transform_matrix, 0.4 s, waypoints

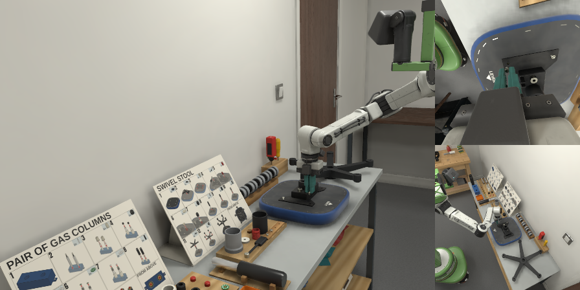R 790 -29 126, 0 0 -100, 100 -1 0, 9. Base. Camera 266 1416 729, 54 -81 -25, -84 -54 -6
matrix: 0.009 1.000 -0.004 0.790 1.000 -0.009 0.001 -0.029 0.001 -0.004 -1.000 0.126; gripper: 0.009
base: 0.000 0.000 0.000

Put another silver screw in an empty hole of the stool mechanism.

matrix: 0.011 1.000 -0.003 0.790 1.000 -0.011 0.007 -0.041 0.007 -0.003 -1.000 0.124; gripper: 0.000
